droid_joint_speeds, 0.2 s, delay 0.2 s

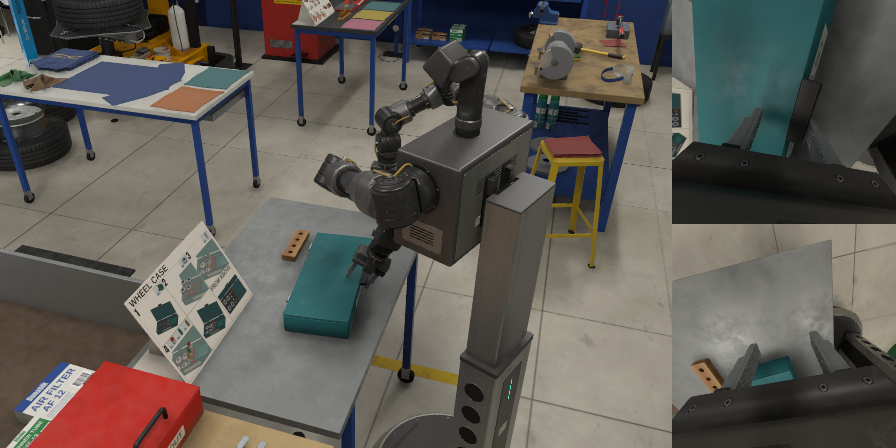R joints 90 38 -117 95 -64 -2 34, 518 -309 1016, 0 0 -100, -92 -39 0, 70. L joints 75 -22 -137 102 -80 -36 164, 364 34 916, 44 16 -88, -77 -43 -46, 60. Torso joints 933. Base. Camera -663 1276 2168, 56 -62 -54, -75 -66 -2

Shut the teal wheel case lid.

[0.00, 0.01, 0.00, 0.01, 0.00, 0.00, 0.00, 0.36, -0.01, -0.02, 0.00, 0.00, -0.02, 0.00, 0.03, 0.46, 0.000, 0.000, 0.000, 0.00]
